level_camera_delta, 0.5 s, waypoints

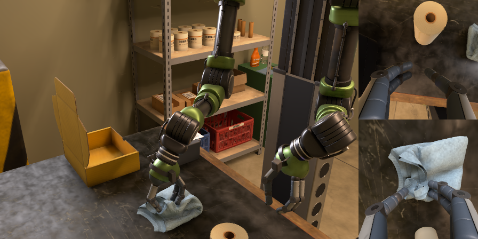R -36 702 885, 5 100 4, 79 -7 60, 40, tips 0 -29 146, 12 28 147, -12 28 147. L 245 612 768, -27 94 -20, -61 0 80, 24, tips 0 21 146, 12 -20 147, -12 -20 146. Base. Camera 1612, 0 44 90, 100 0 0

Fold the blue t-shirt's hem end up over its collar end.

R500500500500500500480t500511500i500489500m500490500 L500500500500500500501t500500500i500500500m500500500 B500500500
